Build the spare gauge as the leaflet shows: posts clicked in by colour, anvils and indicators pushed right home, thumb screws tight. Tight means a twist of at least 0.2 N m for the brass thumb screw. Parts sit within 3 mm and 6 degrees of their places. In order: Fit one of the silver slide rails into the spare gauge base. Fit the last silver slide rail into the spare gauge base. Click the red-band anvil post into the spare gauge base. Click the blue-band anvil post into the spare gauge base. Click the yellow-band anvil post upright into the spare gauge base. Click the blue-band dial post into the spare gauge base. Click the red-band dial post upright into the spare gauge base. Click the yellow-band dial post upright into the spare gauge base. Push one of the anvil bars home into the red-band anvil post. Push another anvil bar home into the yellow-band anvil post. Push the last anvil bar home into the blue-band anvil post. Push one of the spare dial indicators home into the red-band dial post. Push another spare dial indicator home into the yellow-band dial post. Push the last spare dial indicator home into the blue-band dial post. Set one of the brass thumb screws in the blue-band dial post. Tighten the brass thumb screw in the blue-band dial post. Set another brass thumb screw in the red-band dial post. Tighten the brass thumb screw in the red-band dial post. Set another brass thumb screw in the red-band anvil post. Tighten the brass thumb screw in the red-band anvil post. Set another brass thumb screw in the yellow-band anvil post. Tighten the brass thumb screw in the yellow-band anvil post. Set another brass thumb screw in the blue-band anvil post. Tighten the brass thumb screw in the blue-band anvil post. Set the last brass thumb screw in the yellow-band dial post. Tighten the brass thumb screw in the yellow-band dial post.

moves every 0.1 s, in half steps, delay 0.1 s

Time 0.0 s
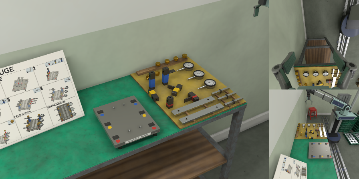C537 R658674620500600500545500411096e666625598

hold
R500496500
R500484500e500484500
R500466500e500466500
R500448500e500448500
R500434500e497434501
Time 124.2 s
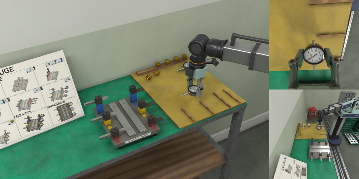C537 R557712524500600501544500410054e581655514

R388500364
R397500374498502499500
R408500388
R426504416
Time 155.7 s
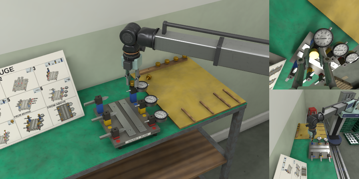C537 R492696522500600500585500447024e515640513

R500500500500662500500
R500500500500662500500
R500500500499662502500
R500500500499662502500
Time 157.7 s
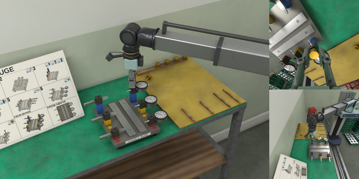C537 R492696522500600500515500599024e515640513

hold
hold
R500500500500486500510
R500500500500466500509
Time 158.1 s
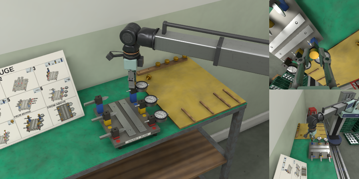C537 R492696522500600500519500598024e515640513

R500500500500424500500
R500500500500386500500
R500500500500358500500
R500500500500344500500
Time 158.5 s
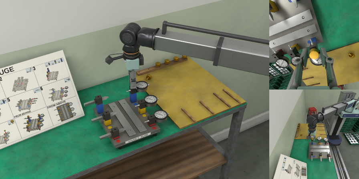C537 R492696522500600500477500597033e515640513

R500500500500340500500
R500500500500338500500
R500500500500338500500
R500500500500338500500
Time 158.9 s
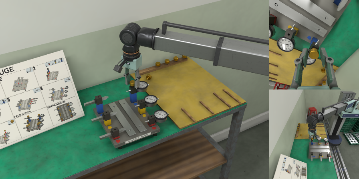C537 R492696522500600500411500545033e515640513

R500500500500338500500
R500500500500338500500
R500500500500338500500
R500500500500338500500
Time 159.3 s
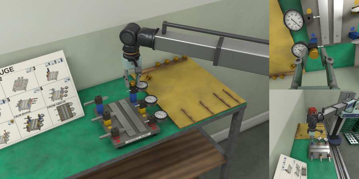C537 R492696522500600500409500458033e515640513

R500500500500338500500
R500500500500338500500
R500498500500338500500
R500498500500338500500
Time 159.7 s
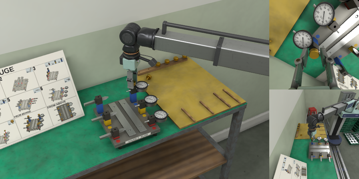C537 R492696522500600500476500403033e515640513

R500500500500338500500
R500500500500338500500
R500500500500338500500
R500500500500338500500
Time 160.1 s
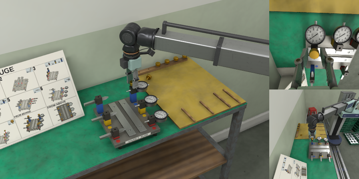C537 R492696522500600500561500420033e515640513

R500500500500338500500
R500500500500338500500
R500500500500338500500
R500500500500338500500
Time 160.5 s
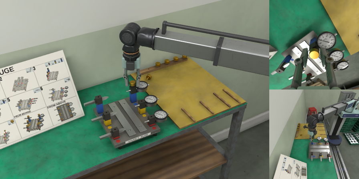C537 R492696522500600500600500498033e515640513

R500500500500338500500
R500500500500350500467
hold
R500500500500470500500
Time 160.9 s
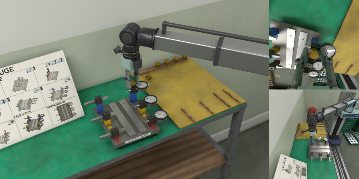C537 R492696522500600500567500575026e515640513

R500500500500548500500
R500500500500606500500
R500500500500642500500
R500500500500656500500
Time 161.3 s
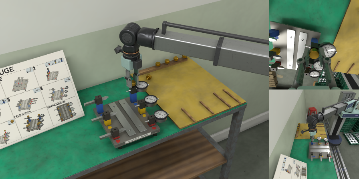C537 R492696522500600500582500557024e515640513

R500500500500660500500
R500500500500662500500
R500500500500662500500
R500500500500662500500
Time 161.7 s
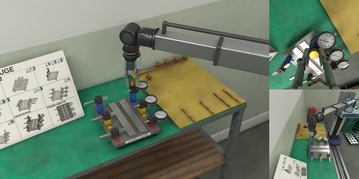C537 R492696522500600500596500473024e515640513

R500500500500662500500
R500500500500662500500
R500500500500662500500
R500500500500662500500
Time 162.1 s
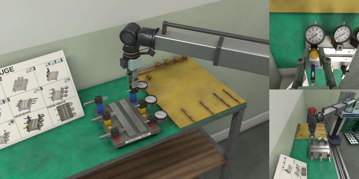C537 R492696522500600500540500408024e515640513

R500500500500662500500
R500500500500662500500
R500500500500662500500
R500500500500662500500
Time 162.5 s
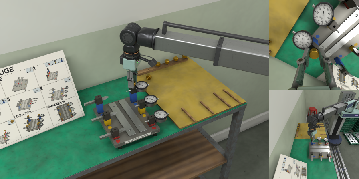C537 R492696522500600500453500412024e515640513

R500500500500662500500
R500500500500662500500
R500500500500662500500
R500500500500662500500
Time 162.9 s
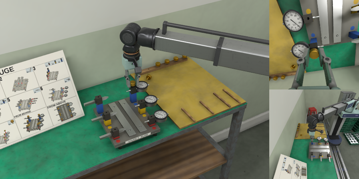C537 R492696522500600500402500481024e515640513

R500500500500662500500
R500500500500662500500
R500500500500662500500
R500500500500662500500
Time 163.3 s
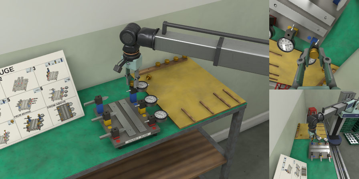C537 R492696522500600500424500565024e515640513

R500500500500662500500
R500500500500654500500
R500500500500614500500
hold
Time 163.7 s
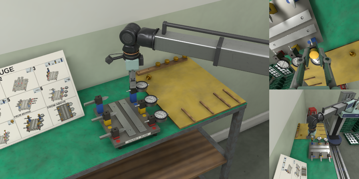C537 R492696522500600500501500600024e515640513

hold
hold
hold
hold
R500500500500488500510
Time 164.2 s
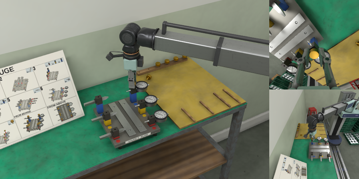C537 R492696522500600500519500598024e515640513

R500500500500468500509
R500500500500426500500
R500500500500386500500
R500500500500356500500
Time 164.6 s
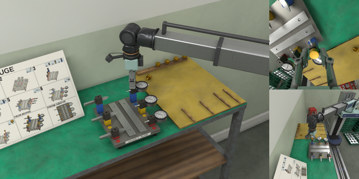C537 R492696522500600500496500600033e515640513

R500500500500344500500
R500500500500340500500
R500500500500338500500
R500500500500338500500
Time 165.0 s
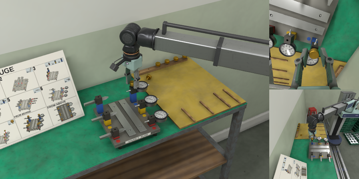C537 R492696522500600500423500563033e515640513

R500500500500338500500
R500500500500338500500
R500500500500338500500
R500500500500338500500
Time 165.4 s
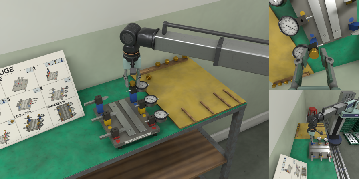C537 R492696522500600500402500479033e515640513

R500500500501338498500
R500500500501338498500
R500500500500338500500
R500500500500338500500
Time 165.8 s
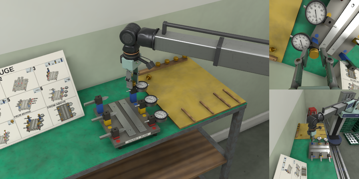C537 R492696522500600500455500411033e515640513

R502500501500338500500
R500500500500338500500
R500500500500338500500
R500500500500338500500
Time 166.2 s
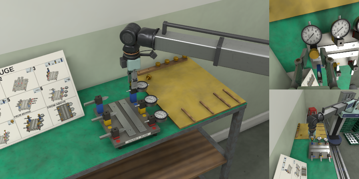C537 R492696522500600500541500409033e515640513

R500500500500338500500
R500500500500338500500
R500500500500338500500
R500500500500338500500
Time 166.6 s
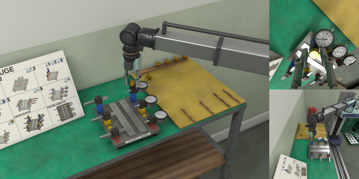C537 R492696522500600500597500475033e515640513

R500500500500338500500
R500500500500338500500
R500500500500350500467
hold
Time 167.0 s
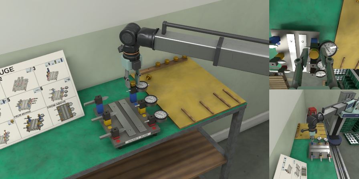C537 R492696522500600500580500560033e515640513

R500500500500470500500
R500500500500548500500
R500500500500606500500
R500500500500642500500
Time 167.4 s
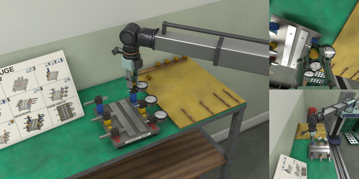C537 R492696522500600500570500572024e515640513

R500500500500656500500
R500500500500660500500
R500500500500662500500
R500500500500662500500
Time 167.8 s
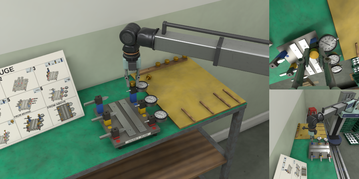C537 R492696522500600500600500495024e515640513

R500500500500662500500
R500500500500662500500
R500500500500662500500
R500500500500662500500
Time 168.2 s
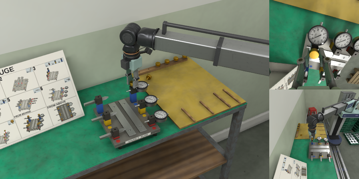C537 R492696522500600500559500419024e515640513

R500500500500662500500
R500500500500662500500
R500500500500662500500
R500500500500662500500
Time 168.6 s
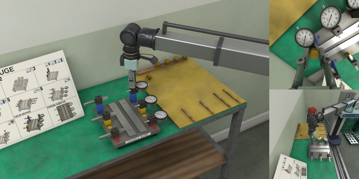C537 R492696522500600500474500403024e515640513

R500500500500662500500
R500500500500662500500
R500500500500662500500
R500500500500662500500
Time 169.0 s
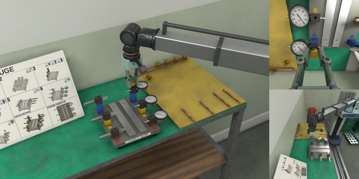C537 R492696522500600500408500460024e515640513

R500500500500662500500
R500500500500662500500
R500500500500662500500
R500500500500662500500
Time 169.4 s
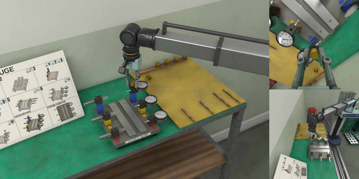C537 R492696522500600500411500546024e515640513

R500500500500662500500
R500500500500662500500
R500500500499654502500
R500500500499614502500
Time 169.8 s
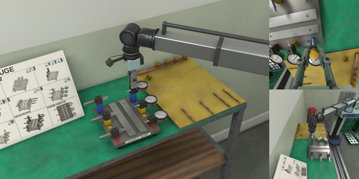C537 R492696522500600500480500598024e515640513

hold
R500500500500526500500
hold
hold
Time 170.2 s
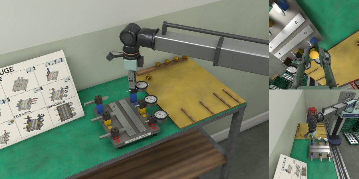C537 R492696522500600500519500598024e515641513

hold
R500500500500486500510
R500500500500466500509
R500500500500424500500
R500500500500386500500
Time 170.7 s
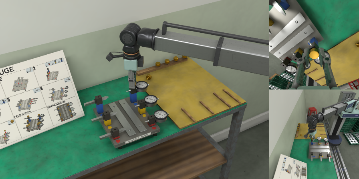C537 R492696522500600500513500599025e515641513

R500500500500358500500
R500500500500344500500
R500500500500340500500
R500500500500338500500
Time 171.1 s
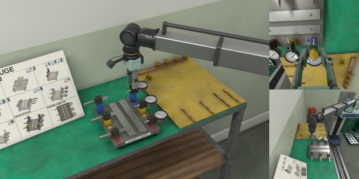C537 R492696522500600500448500585033e515641513

R500500500500338500500
R500500500500338500500
R500500500500338500500
R500500500500338500500
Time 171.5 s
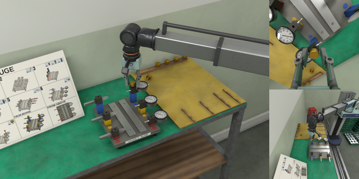C537 R492696522500600500401500513033e515641513

R500500500500338500500
R500500500500338500500
R500500500500338500500
R500500500500338500500
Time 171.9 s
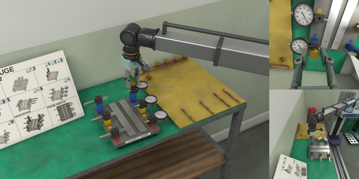C537 R492696522500600500428500431033e515641513

R500500500500338500500
R500500500500338500500
R500500500502338501500
R500500500502338501500
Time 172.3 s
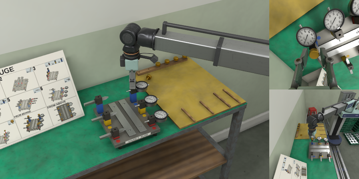C537 R492696522500600500509500400033e515641513

R500500500502338501500
R500500500500338500500
R500500500500338500500
R500500500500338500500
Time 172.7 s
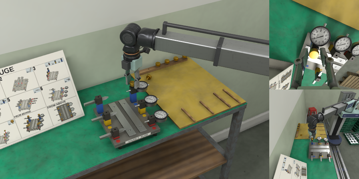C537 R492696522500600500583500445033e515641513

R500500500500338500500
R500500500500338500500
R500500500500338500500
R500500500500350500467
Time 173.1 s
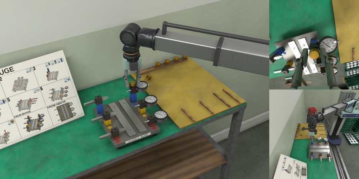C537 R492696522500600500595500531033e515641513

hold
R500500500500470500500
R500500500500548500500
R500500500500606500500
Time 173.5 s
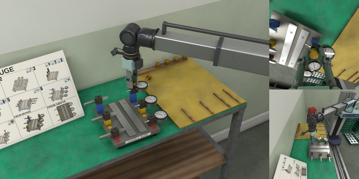C537 R492696522500600500559500581024e515641513

R500500500500642500500
R500500500500656500500
R500500500500660500500
R500500500500662500500
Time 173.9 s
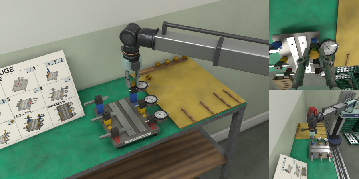C537 R492696522500600500596500528024e515641513

R500500500500662500500
R500500500500662500500
R500500500500662500500
R500500500500662500500
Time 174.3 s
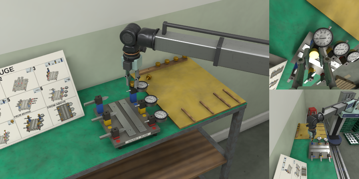C537 R492696522500600500582500443024e515641513

R500500500500662500500
R500500500500662500500
R500500500500662500500
R500500500500662500500
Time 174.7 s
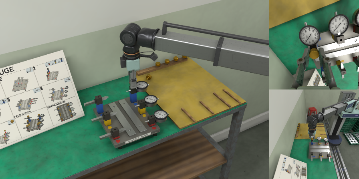C537 R492696522500600500507500400024e515641513

R500500500500662500500
R500500500500662500500
R500500500500662500500
R500500500500662500500
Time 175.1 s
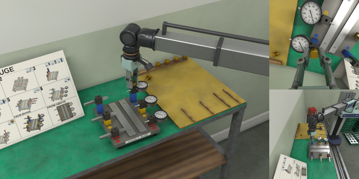C537 R492696522500600500427500432024e515641513

R500500500500662500500
R500500500500662500500
R500500500500662500500
R500500500500662500500
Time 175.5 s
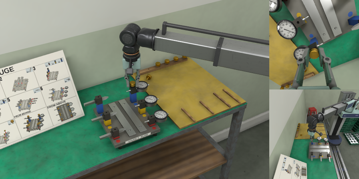C537 R492696522500600500401500514024e515641513

R500500500500662500500
R500500500500662500500
R500500500500662500500
R500500500500654500500
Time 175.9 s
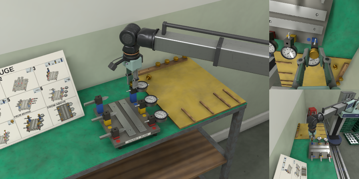C537 R492696522500600500449500586024e515641513

R500500500500614500500
hold
hold
hold
